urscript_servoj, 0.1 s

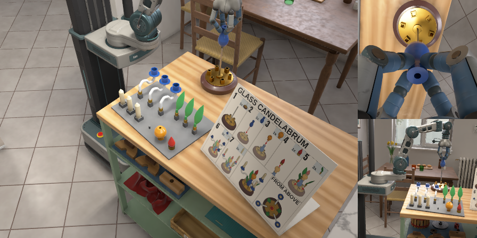R joints -10 -6 12 73 -3 95 -36, 578 134 289, 0 -1 -100, 58 81 -1, 18, tips 0 -19 156, 19 0 157, 0 18 157, -18 0 156. Torso joints 587. Base. Camera 1267 -898 1042, -47 51 -72, 74 67 0
servoj([-0.1707, -0.1120, 0.2027, 1.2761, -0.0458, 1.6655, -0.6215])
rq_move(226)
set_thumb([0.000, -0.019, 0.156])
set_index([0.019, 0.000, 0.157])
set_middle([0.000, 0.018, 0.157])
set_ring([-0.018, 0.000, 0.156])
set_torso([0.587])
set_base([0.000, 0.000, 0.0000])

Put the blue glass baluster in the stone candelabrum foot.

servoj([-0.1695, -0.1110, 0.1958, 1.3015, -0.0585, 1.6460, -0.6110])
rq_move(250)
set_thumb([0.000, 0.002, 0.144])
set_index([-0.014, 0.000, 0.135])
set_middle([0.000, -0.015, 0.134])
set_ring([0.014, 0.000, 0.134])
set_base([0.000, 0.000, -0.0002])
